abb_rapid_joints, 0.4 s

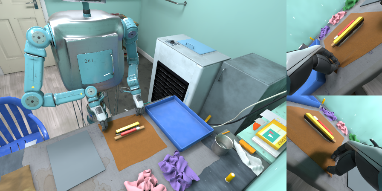R joints 25 26 -83 115 -18 -87 84, 308 -57 17, 8 0 -100, 100 0 8, 28, tips 14 24 124, 21 67 125, 4 67 126. L joints -20 21 -22 124 -13 -60 35, 310 188 14, 4 0 -100, -100 0 -4, 0, tips 15 -47 122, 24 -52 125, 3 -53 124. Torso joints 387. Base. Camera 945 -253 814, -62 46 -64, 53 84 9
T_ROB_R: MoveAbsJ [24.6,26.2,-83.0,115.3,-17.6,-86.9,84.3], vmax, fine, tool0;
T_ROB_R: g_MoveTo 28.3;
T_ROB_R: Set_thumb [13.8,23.7,124.3];
T_ROB_R: Set_index [21.0,66.8,125.2];
T_ROB_R: Set_middle [4.1,67.1,125.6];
T_ROB_L: MoveAbsJ [-19.9,21.1,-22.4,124.2,-12.6,-60.0,34.9], vmax, fine, tool0;
T_ROB_L: g_MoveTo 0.0;
T_ROB_L: Set_thumb [14.6,-46.6,121.7];
T_ROB_L: Set_index [24.3,-52.4,124.7];
T_ROB_L: Set_middle [3.0,-52.6,124.1];
Set_torso [386.7];
Set_base [0.0,0.0,0.0];

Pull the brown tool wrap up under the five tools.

T_ROB_R: MoveAbsJ [24.5,26.2,-83.3,114.4,-18.3,-86.3,84.8], vmax, fine, tool0;
T_ROB_R: g_MoveTo 21.2;
T_ROB_R: Set_thumb [15.3,25.8,124.4];
T_ROB_R: Set_index [21.0,65.7,125.2];
T_ROB_R: Set_middle [4.1,65.3,125.5];
T_ROB_L: MoveAbsJ [-19.8,21.0,-22.4,124.1,-12.5,-60.1,34.9], vmax, fine, tool0;
T_ROB_L: Set_thumb [18.6,-69.0,109.3];
T_ROB_L: Set_index [19.0,-34.5,115.7];
T_ROB_L: Set_middle [4.6,-44.4,120.0];
Set_base [-0.2,0.0,0.0];
